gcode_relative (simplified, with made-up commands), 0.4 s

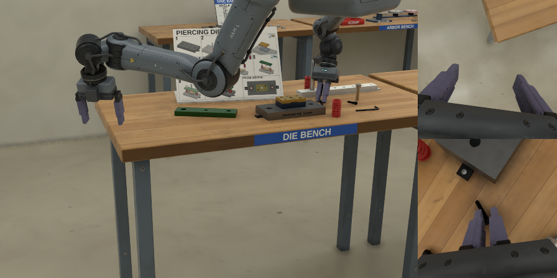R 354 -569 18, -8 42 -91, 98 20 0, 13. L 559 317 116, 11 -22 -97, -88 -48 1, 94. Base. Camera -628 1274 566, 61 -73 -32, -77 -64 -1

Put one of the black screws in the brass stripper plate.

T1 G91 G1 X0.4 Y2.6 Z13.2 A0.2 B-1.0 C0.5 S0.1
